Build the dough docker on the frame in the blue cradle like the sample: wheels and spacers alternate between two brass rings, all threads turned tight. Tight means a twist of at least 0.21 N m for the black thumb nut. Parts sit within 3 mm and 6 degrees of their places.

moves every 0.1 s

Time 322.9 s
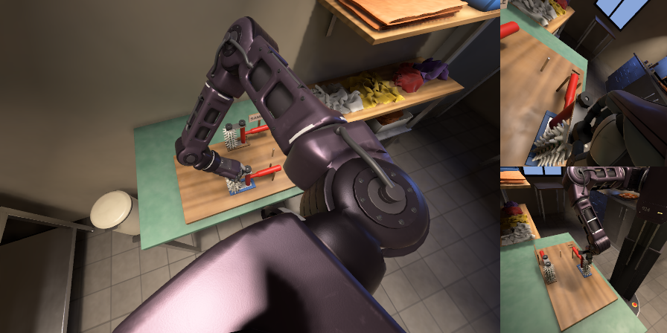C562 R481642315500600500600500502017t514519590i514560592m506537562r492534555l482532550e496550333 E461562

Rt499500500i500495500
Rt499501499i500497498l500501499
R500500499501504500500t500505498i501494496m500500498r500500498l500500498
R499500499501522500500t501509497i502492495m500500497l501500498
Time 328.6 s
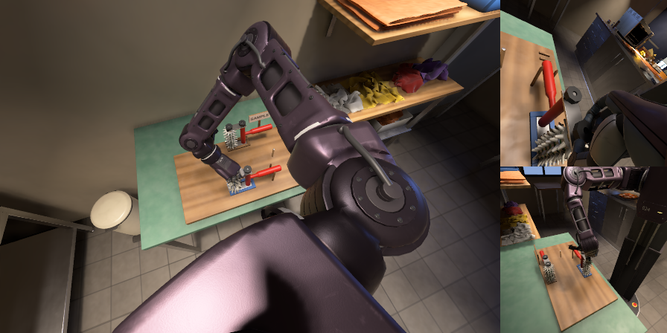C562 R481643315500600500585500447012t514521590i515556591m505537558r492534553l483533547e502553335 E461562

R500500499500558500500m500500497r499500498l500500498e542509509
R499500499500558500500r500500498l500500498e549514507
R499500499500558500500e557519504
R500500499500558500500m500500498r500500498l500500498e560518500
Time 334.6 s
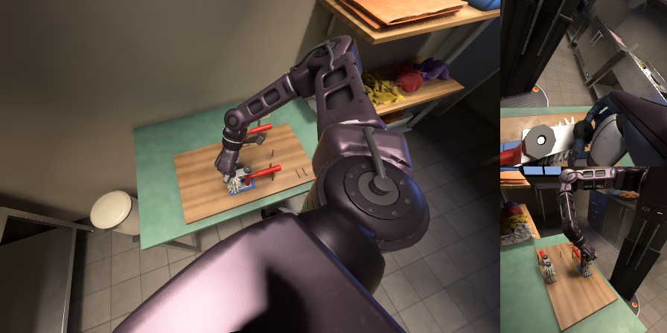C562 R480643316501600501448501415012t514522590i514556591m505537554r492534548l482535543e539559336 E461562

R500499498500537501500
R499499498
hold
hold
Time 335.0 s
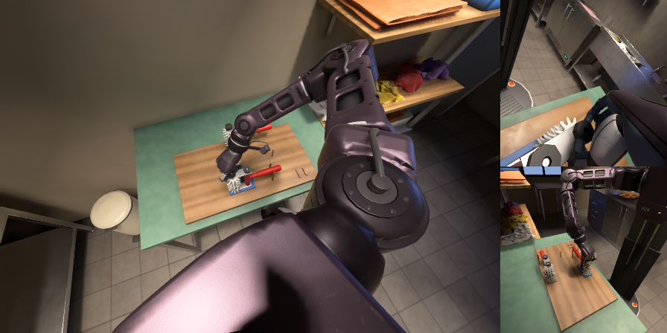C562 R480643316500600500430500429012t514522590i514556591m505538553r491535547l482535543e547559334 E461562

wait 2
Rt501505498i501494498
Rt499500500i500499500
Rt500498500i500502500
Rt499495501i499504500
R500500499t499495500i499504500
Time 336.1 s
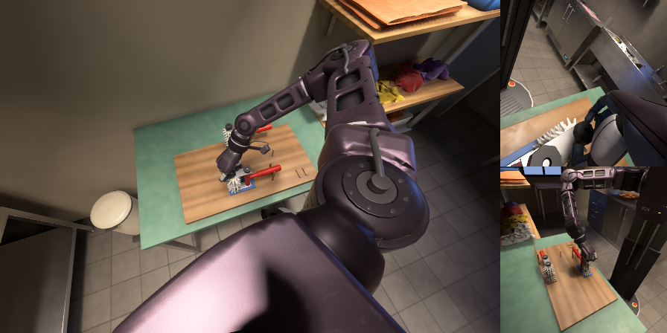C562 R480643316500600500430500429021t513516590i514561591m505537556r491535548l482535544e547559334 E461562

R499495499500490500500m500500505l500499503
R499492499500477499500m500499504l500500502
R500492498500461499500m500499503r500500502l500500501
R499494498500450500500l500500501e464501508
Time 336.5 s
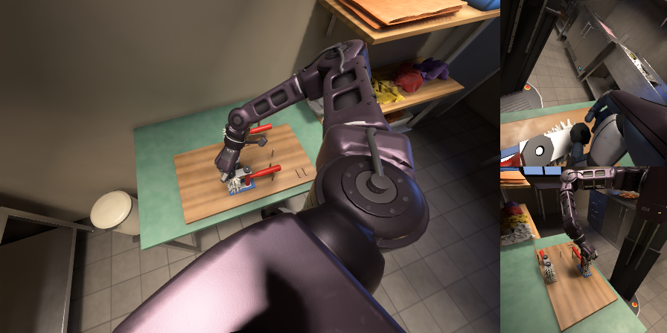C562 R480641316500600501446501416020t514517591i514562592m505537561r491534553l482534548e543560335 E461562

R499496499500445500500m500500501r500500502l500500501
R499498499500444499500l500500501
R500499498500444499500e456501503
R500500498500445499500e452494501
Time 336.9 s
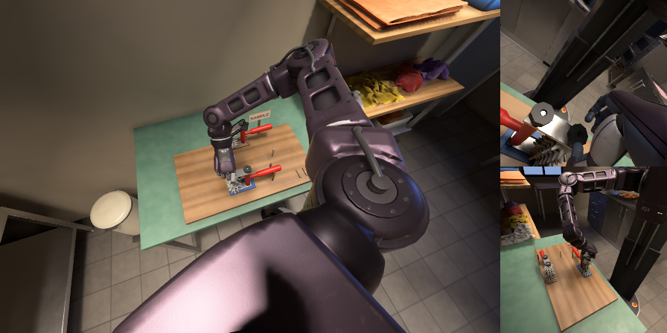C562 R480640315500600500524500403020t514517591i514562592m505537562r491534555l481534549e527561337 E461562

R500500499500444499500l501500501e447484499
R500501499501444499500e446477496
R501502499501444500500e451480493
R501504499501445500500l500499500e459486491
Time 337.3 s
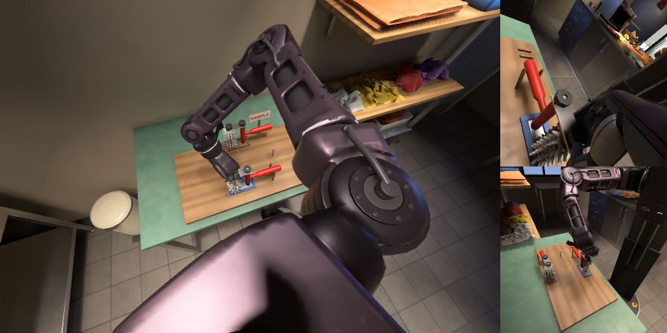C562 R481640315500600500584500446020t514517591i514562592m505537562r491534555l482533550e507554336 E461562

R501507500500445499500e458487488
R501506500500456499500e467490489
R500502499501476499500e483493494
R500500498
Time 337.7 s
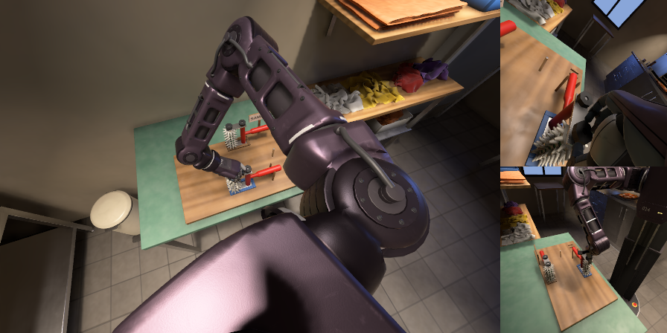C562 R481643316500600500600500501020t514517591i514562592m505537562r491534555l482533550e496550333 E461562

hold
hold
R499500499500502501500t501505500i501495500
R499501499
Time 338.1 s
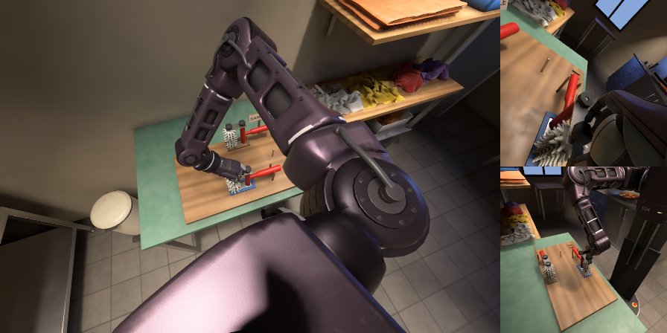C562 R481643315500600501600500501018t514518591i514561592m505537562r491534555l482533550e495550333 E461562

R500501499499502500500i500495500
Rt499498500i500495500
Rt499500499i500498499
R500501499500504500500t500505498i501495497m500500498r500500498l500501499
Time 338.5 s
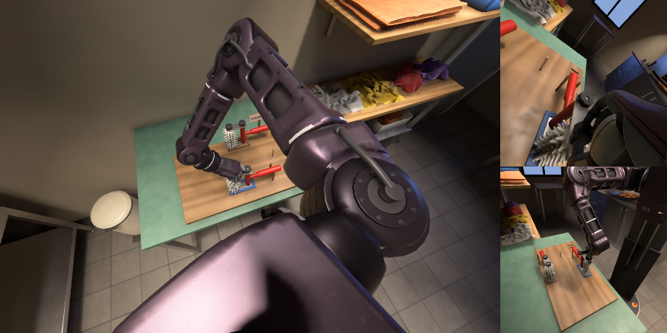C562 R481643316500600500600500500015t514519591i514556592m505537562r491534555l482533550e496551333 E461562

R499501498501522500500t501510497i501492496m500500497l501500498
R499500498501542500500r500500497l501500498e520506507
R499500499500554500500t501510497i502490496m500500497l501500498
R499500499500558501500r500500498l501500498e532505509
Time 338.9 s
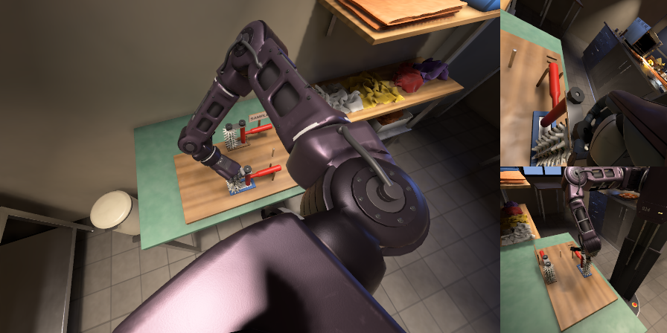C562 R481643315500600500590500456013t514521590i514556591m505537559r492534552l482533547e502553335 E461562

R499500499500558501500m500500497r500500498l500500498e542508509
R499500499500558500500r500500498l500500498e549514507
R499500499500558500500e558520504
R500500499500558500500i501490496m500500498r500500498l500501498
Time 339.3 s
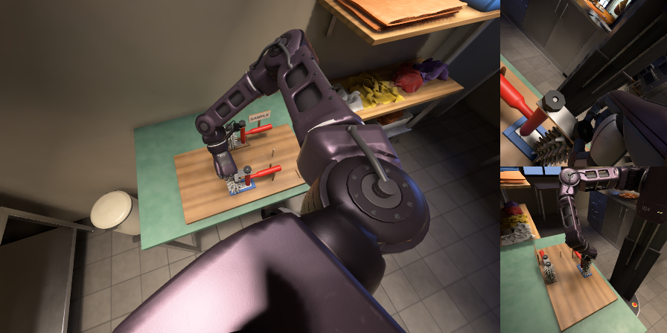C562 R480644315500600500532500405012t514522590i515556591m505537556r492534550l482533545e520558337 E461562

R500500499500558501500
R499500499500558501500
R499500499500558500500t502509497m500501498r500501499l500501499
R500500499500554500500e545502490
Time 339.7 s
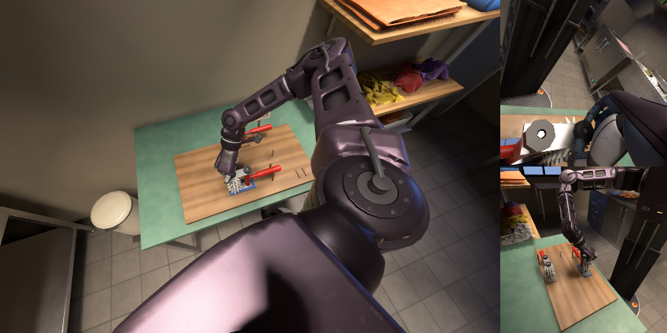C562 R480644316501600500455501411012t514522590i514556591m505537554r492534549l482534544e539560336 E461562

R499499499500535501500
R499499498500516501500
Rr500501499
hold
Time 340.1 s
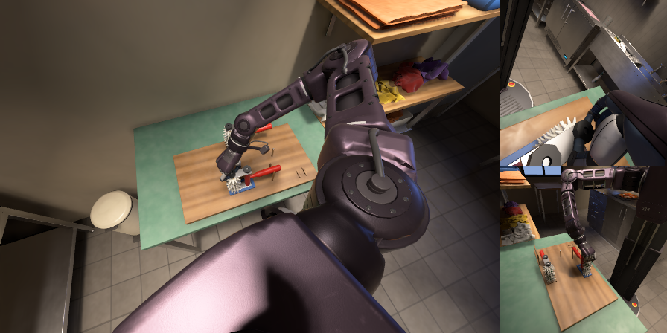C562 R480643316500600500429500429012t514522590i514556591m505538553r492535548l482535543e547559334 E461562

hold
Rt500505498i501495498
Rt499500500i500499500r500499500
R499500499t500498500i500502500
Rt499495501i499504500
Rt499495500i499504500
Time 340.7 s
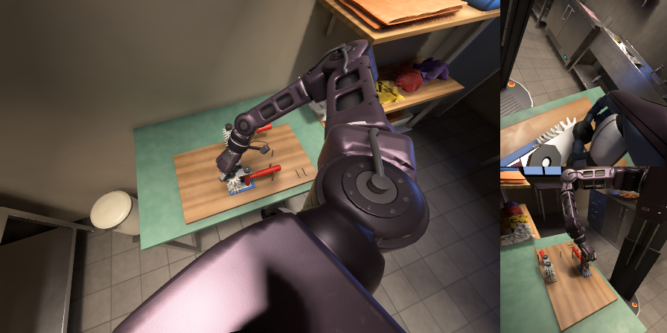C562 R480643316500600500430500429016t514519591i514558592m505538553r492534547l482535543e547560334 E461562

R500500499
Rt500499500i500502500m500499504r500500503l500500502
Rt500501500m500500505l500499503
R500498499500497500500m500500505r500500506l500498505
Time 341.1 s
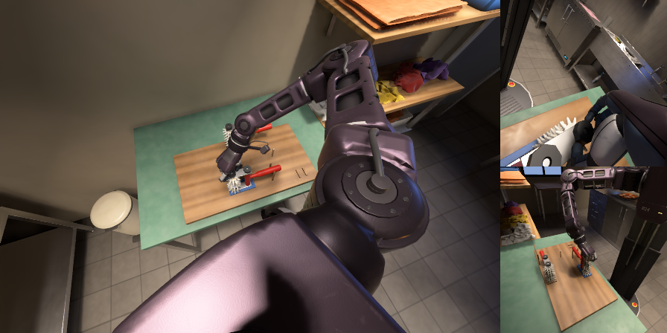C562 R480643316500600500430500429020t514516591i514562592m505537556r492534550l482534545e547560334 E461562

R499494499500490500500m500500505
R499492498500475500500m500499504r500500504l500500502
R499492498500455500500m500500503l501500502e472501507
R499494498500441500500m500500502e457501509
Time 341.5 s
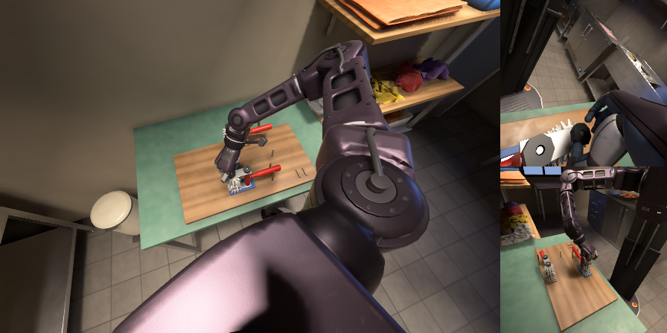C562 R480641315500600500455500411020t514517591i514562592m505537561r492534555l482533549e542560335 E461562

R499496499500434500500e448501508
R499498499500433499500e446499505
R500499499501432499500e443493502
R500501498501433499500e438484498
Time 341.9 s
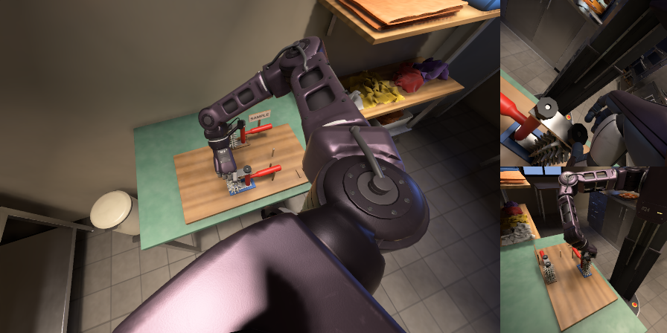C562 R480640315499600500541500409020t514517591i514562592m505537562r492534555l482533550e522559337 E461562

R501503499501433500500e439480494
R501505500501433500500e443480490
R501506500501433499500e452486488
R501505500501446499500e467493490
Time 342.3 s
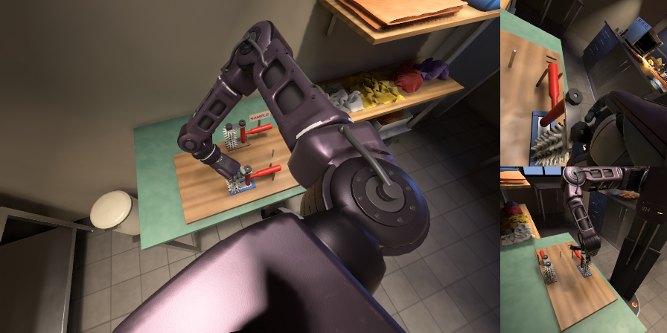C562 R481642315499600500594501465020t514517591i514562592m505537562r492534555l482533550e501552335 E461562

R500503499501470499500e485498495
hold
R501500499500499500500
hold
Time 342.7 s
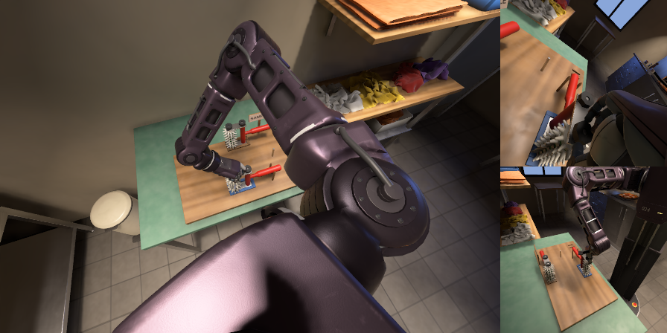C562 R481643316500600500600500502020t514517591i514562592m505537562r492534555l482533550e497552333 E461562

hold
R499500498501501500500t501505500i501495500
R499501498501502500500
Ri500495500
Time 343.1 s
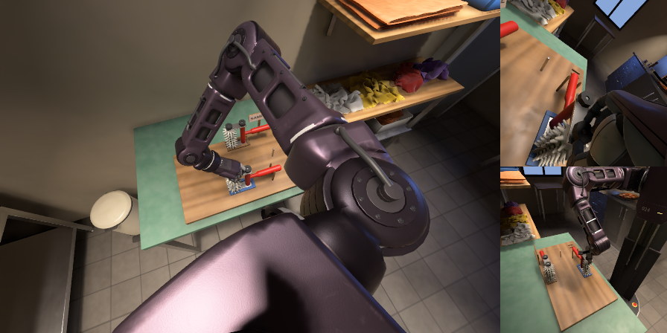C562 R481643315500600500600500501015t514520591i515558592m505537562r492534555l482533550e497552333 E461562

Rt499498500i500495500
Rt500501499i500497499m500500499
R500500499500504500500t500506498i501494497m500500497r500500498l500500498
R499500498500522500500t501510496i502492495
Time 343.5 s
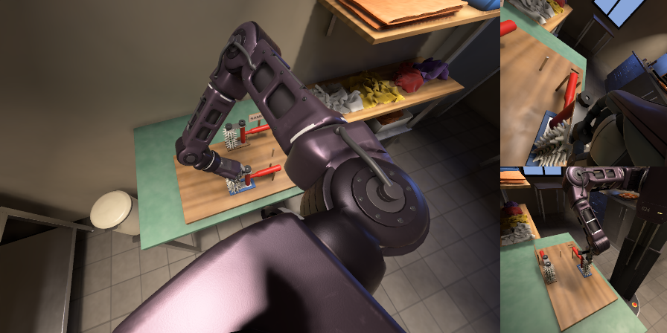C562 R481643315500600500600500498013t514520591i514556591m505537561r492534555l482533549e497552333 E461562

R499500498500542500500m500500497r500500497e519506506
R499500498500554501500t502511497i502490496m500500497l500500498
R499499499500558501500t501510497r500500498e532506508
R499499499500559500500m500500497r500500498l501501498
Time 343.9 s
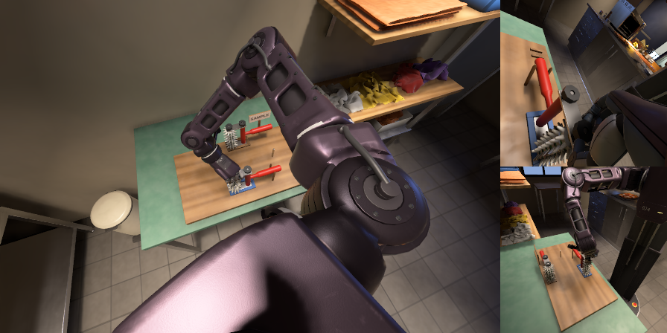C562 R481644315500600501579501439012t514522590i515556591m505537557r492534552l482533547e507555336 E461562

R499500499500558500500r500500498l501501498
R499500499500557500500e552514504
R500500499500557501500t502509497m500500498r499500498l500500498
R500500499500558501500
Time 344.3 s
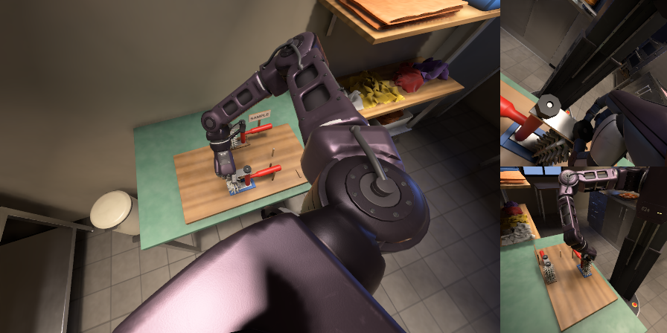C562 R480643315500600501512501401012t514522590i516556591m506537555r492534550l483534544e525558338 E461562

R500500499500557501500
R500500499500558500500m500501499r500501499l500501499
R500500499500554501500
R500500498499536501500
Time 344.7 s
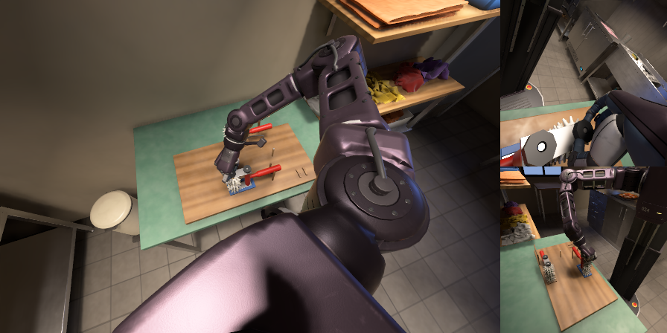C562 R480643316501600500440501420012t514522591i516556591m506538553r492535548l482535543e543558335 E461562

hold
Rr500501499
hold
hold
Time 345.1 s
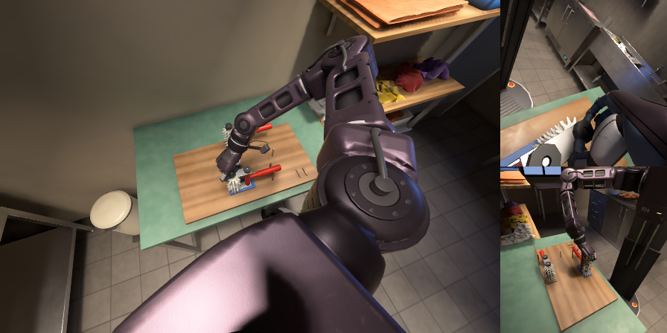C562 R480643316500600500430500429012t514522590i516556591m506538553r492536547l482535543e546558334 E461562

Rt501505498i500494498
R499500499501500500500t499500500i500499500
Rt500498500i500502500r500499500
R499500499t500495501i500504500
Rt500495500i500504500
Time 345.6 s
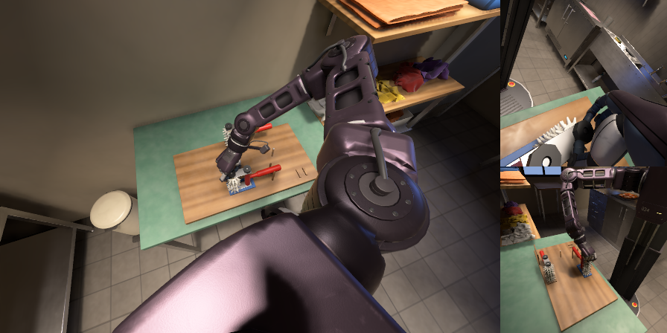C562 R480643316500600500430500429016t513519591i515558592m506538553r492535547l482535543e546558334 E461562

hold
Ri499502500m500499503r500500503l500499502
Rt500500499m500500505r500499503l500499505
R500497499500497500500t500501500m500500505r500499506l500499504
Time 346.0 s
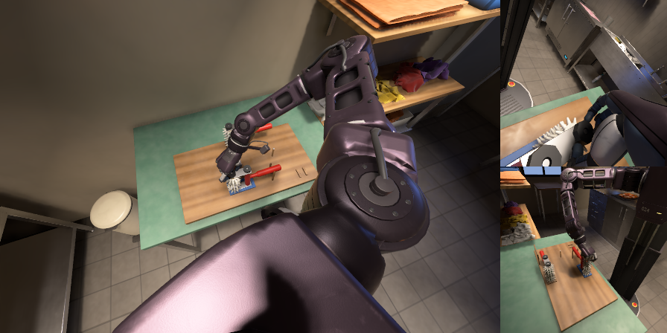C562 R480643316500600500430500429021t513516591i514562592m506537556r492534550l482534545e546558334 E461562

R500494499500490500500m500500505
R500492499500477500500m500499504l500500501
R499492498500461500500m500499503r500500502l500500501
R499494498500450499500l500500501
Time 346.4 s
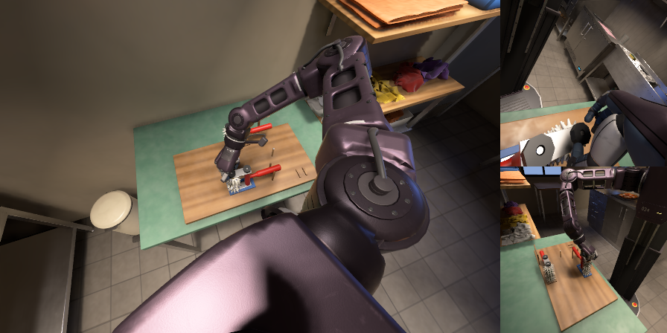C562 R480640316499600500453500412020t513517591i514562592m506536561r492534554l482533548e542559335 E461562

R499497498500445499500l500500501e457502507
R499499498500445499500l500500501
R500499498500445500500
R500500498500445500500l501499501e455496501
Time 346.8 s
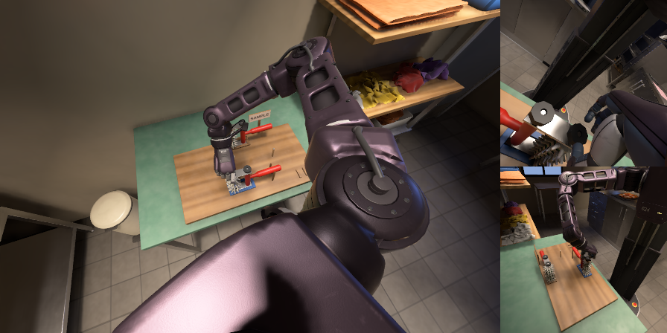C562 R480640315499600500525500403019t513517591i514562592m505536562r492533555l482533549e526560337 E461562

R501500499501444500500e450484499
R500501500501444499500e448479496
R500502499501444499500e449480492
R501505499501445499500e455485490
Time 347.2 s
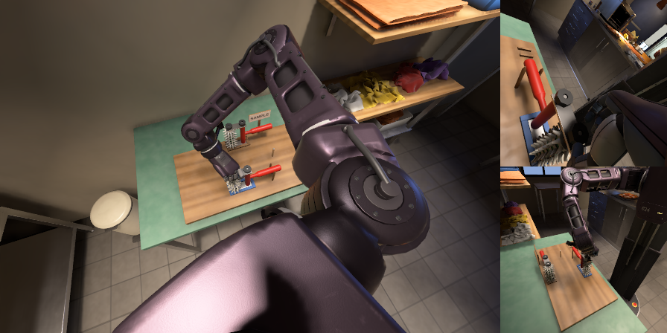C562 R480640315499600499579500438019t513517591i514562592m505536562r492533555l482533550e507554336 E461562

R501506499501444500500e464489490
R501506499501456500500e475495492
R500502499501477500500
hold
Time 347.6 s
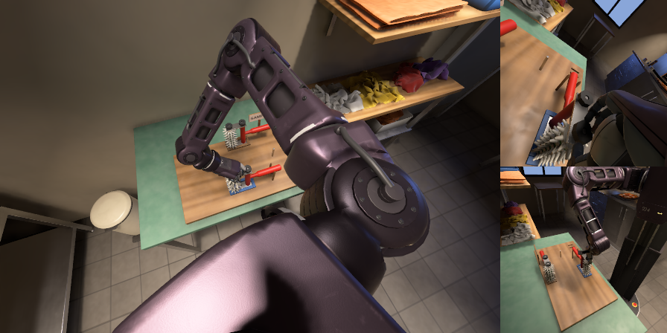C562 R481642316499600500600501501019t513517591i514562592m505536562r492533555l482533550e497551333 E461562

hold
R500500498500500499500
hold
R500500498500500500500
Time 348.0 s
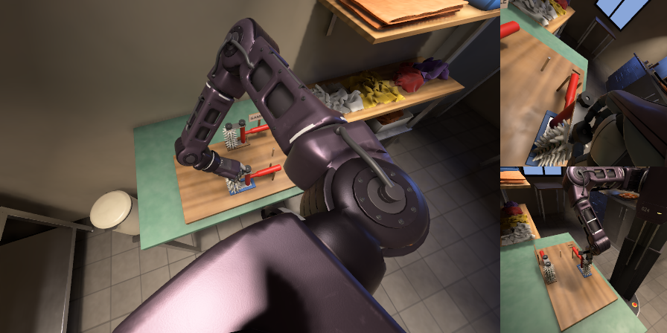C562 R481642315500600500600500502019t513517591i514562592m505536562r492533555l482533550e496551333 E461562

Rt501505500i500495500
R500500499500501500500
R500501499500502500500i500495500
Rt500498500i500497500
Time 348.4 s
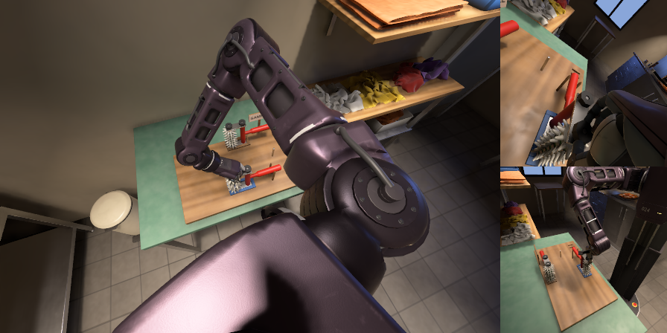C562 R481642315500600500600500501014t514520591i514558592m505536562r492533555l482533550e496551333 E461562

Rt500502498i500496498
Rt501506498i501493497m500500498r500500498l500500498
R499500499500504500500t501510497i501491496m500500497
R499500499500522500500r500500497l501500498
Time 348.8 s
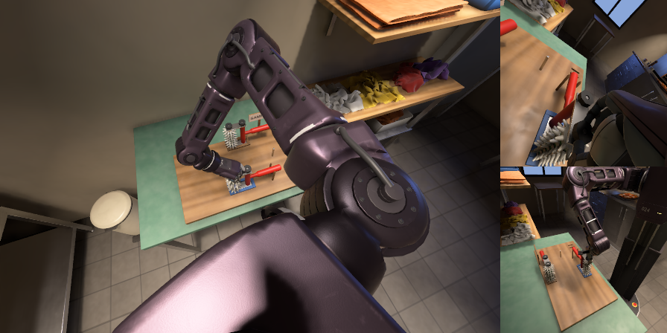C562 R481643315500600500600500499013t514520590i514556591m506536560r492533554l482533548e497551333 E461562

R499500499500542500500t501511497i502490496m500500497l501500498
R499500499500554500500t502510497i502490496r500500498e528509508
R499500499500558500500m500500497r500500498l500500498
R499500499500559500500r500500498l500500498e538504508
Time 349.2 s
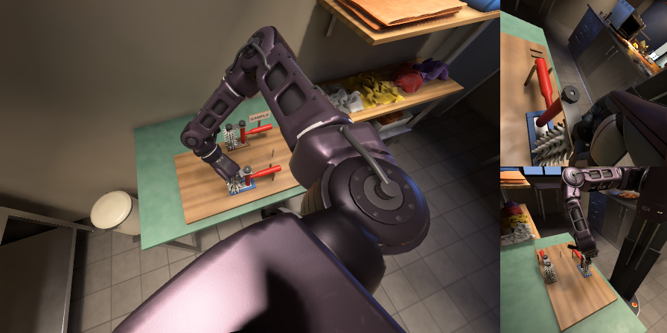C562 R481644315500600500579500439012t513521590i515556591m506536557r492533551l483533546e507556336 E461562

R499500498500558500500
R499500499500557500500m500500498r500500498l500501498e554515504
R500500499500558501500
R501500499500559501500
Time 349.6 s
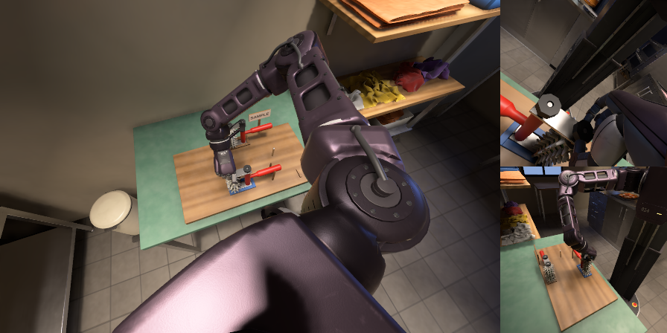C562 R480642315500600500523500403012t513522590i515556591m506536555r492533549l482533544e525558337 E461562

R500500499500559500500m500501499r499501499l500501499
R499500499500559500500
R499500499500555501500e544500490
R500500498500537501500t506510496m500501499r500501499l500501500
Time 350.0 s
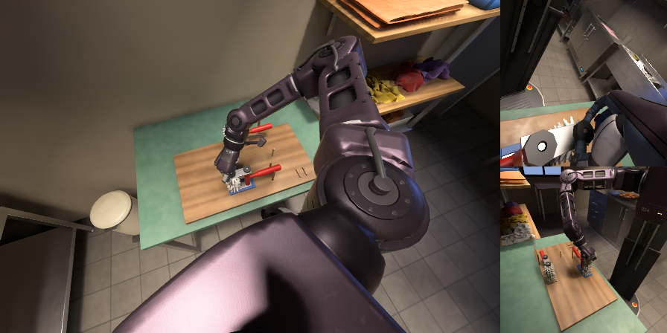C562 R480643316501600500441501419012t511522590i515556591m506537553r491534548l482534543e543559335 E461562

hold
hold
R499500499
hold
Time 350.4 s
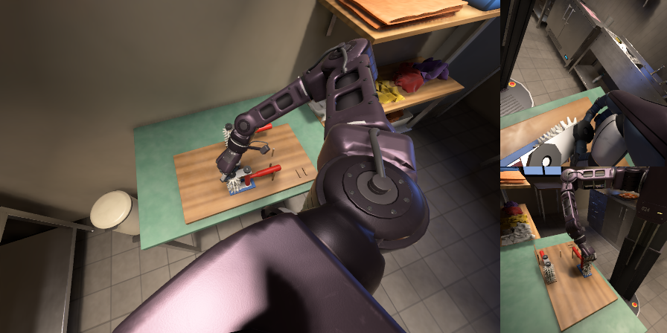C562 R480643315500600500430500428012t511522590i515556591m506538553r492535547l482535543e546559334 E461562

Rt503505498i500494498r500501500
Rt499500500i500499500r500499500
R499500499500501500500t500498500i500502500r500499500
Rt500495501i500504500r500499500
Rt501495501i500504500r500501500
